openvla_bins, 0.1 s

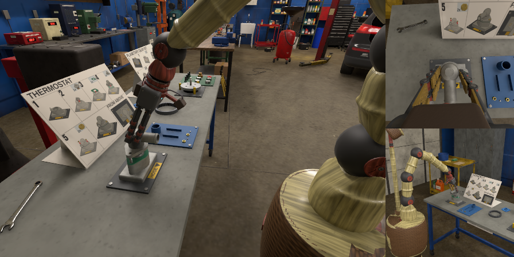R -173 17 638, -42 74 52, 18 -49 85, 48. Camera 1325, 0 -86 -50

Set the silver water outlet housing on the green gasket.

128 130 129 127 129 127 74
